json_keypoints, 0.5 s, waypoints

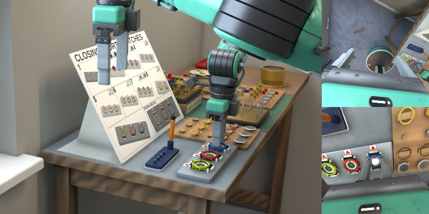R 451 -190 39, 0 0 -100, -21 -98 0, 27. L 629 217 309, 0 0 -100, 0 -100 0, 110. Base. Camera 373 1141 545, 17 -94 -30, -98 -19 4
{"right": {"points": [451.2, -190.1, 159.3, 456.1, -167.2, 39.3, 446.2, -213.3, 39.4]}, "left": {"points": [629.3, 216.6, 428.7, 629.1, 151.7, 308.7, 629.1, 281.7, 308.8]}, "base": [0.0, 0.0, 0.000]}

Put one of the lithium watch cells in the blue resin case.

{"right": {"points": [451.1, -191.0, 157.8, 453.2, -181.3, 37.8, 449.0, -200.9, 37.8]}, "left": {"points": [629.0, 216.8, 428.8, 628.9, 151.9, 308.7, 628.9, 281.9, 308.8]}}
